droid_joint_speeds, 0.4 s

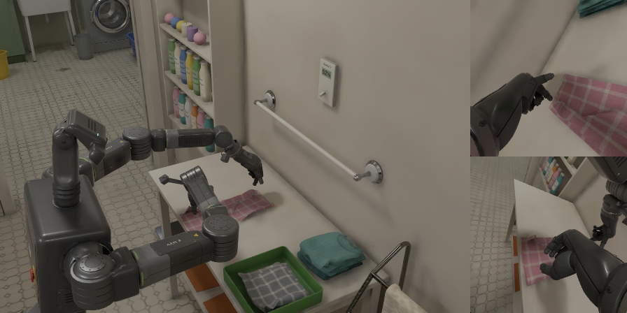R joints 94 -3 -90 81 67 -54 36, 472 224 827, -4 7 -100, 57 82 3, 22, tips 15 28 125, 21 66 125, 4 66 125, -12 66 121, -28 67 109. L joints 96 35 -92 49 99 -49 -21, 725 293 814, 4 6 -100, -87 50 0, 0, tips 52 -87 90, 16 -60 127, 6 -45 84, -10 -41 79, -27 -41 79. Torso joints 184. Base. Camera 1 -1091 1841, 37 78 -50, 90 -44 -2

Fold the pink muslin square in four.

[0.01, 0.07, 0.00, 0.09, -0.03, -0.02, 0.05, 0.77, 0.000, 0.000, 0.000, 0.000, 0.000, 0.000, 0.000, 0.000, 0.000, 0.000, 0.000, 0.000, 0.000, 0.000, 0.000, 0.01, 0.09, -0.03, 0.17, -0.06, 0.06, 0.13, 1.00, 0.006, 0.001, 0.001, -0.008, -0.003, 0.002, 0.000, 0.000, -0.004, 0.000, 0.001, -0.006, 0.002, -0.001, -0.010, 0.000, 0.000, 0.000, 0.000]
